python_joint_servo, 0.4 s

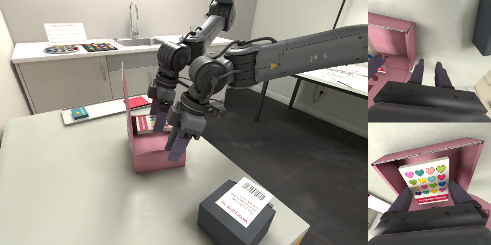R joints -3 12 -53 91 20 -69 32, 333 -31 108, 26 1 -96, -4 100 0, 89. L joints -25 8 -28 103 28 -56 4, 308 144 115, 35 1 -93, -4 100 0, 30. Torso joints 734. Base. Camera 379 541 441, -21 -83 -51, -98 22 4
right.servo_j([-0.046, 0.204, -0.917, 1.587, 0.343, -1.208, 0.565])
right.gripper.move(0.089)
left.servo_j([-0.428, 0.142, -0.489, 1.801, 0.483, -0.983, 0.074])
left.gripper.move(0.030)
torso.move(0.734)
base.move(0.000, 0.000, 0.000)

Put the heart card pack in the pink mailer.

right.servo_j([-0.035, 0.142, -0.869, 1.418, 0.289, -1.089, 0.572])
right.gripper.move(0.085)
left.servo_j([-0.431, 0.144, -0.490, 1.806, 0.485, -0.985, 0.073])
